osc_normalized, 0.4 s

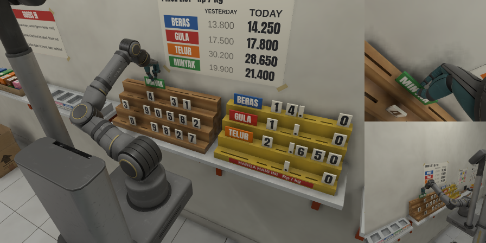R 495 261 1076, 6 0 -100, 100 -7 6, 1, tips 13 29 104, 14 49 106, 6 36 62. Base. Camera -345 -439 1585, 68 46 -57, 51 -86 -9

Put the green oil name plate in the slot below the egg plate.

[-0.005, -0.003, -0.027, 0.000, 0.000, 0.000, 0.99, 0.001, 0.010, 0.001, 0.000, -0.023, -0.003, 0.000, 0.000, 0.000, 0.000, 0.000, 0.000]
